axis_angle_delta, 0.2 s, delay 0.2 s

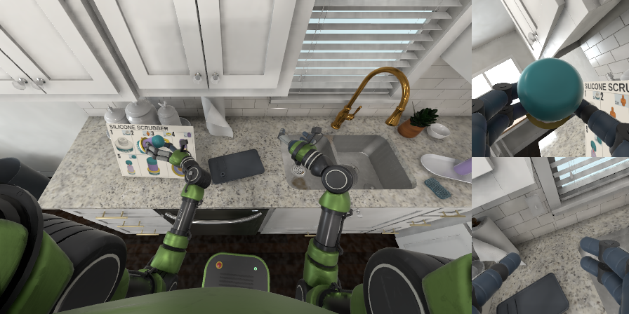R 545 -163 1318, 91 6 -41, -4 -97 -24, 64, tips 0 -41 145, 12 40 147, -12 40 147. L 503 368 1249, 28 93 25, 80 -9 -59, 38, tips 0 27 144, 12 -29 146, -12 -28 146. Base. Head 5 57. Camera 102 9 1828, 54 4 -84, 9 -100 0

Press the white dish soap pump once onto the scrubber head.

right position: 0.0 -0.2 0.0; gripper: 6.3; thumb: 0.0 0.1 0.0; index: 0.0 0.0 0.0; middle: 0.0 0.1 0.0
left position: 0.0 -0.1 0.1; rotation: 0.98 0.21 -0.03 0.1; gripper: 2.3; thumb: 0.0 -3.0 -1.2; index: 0.0 2.9 -1.1; middle: 0.0 2.8 -1.0
base: -0.6 -10.4 -1.9
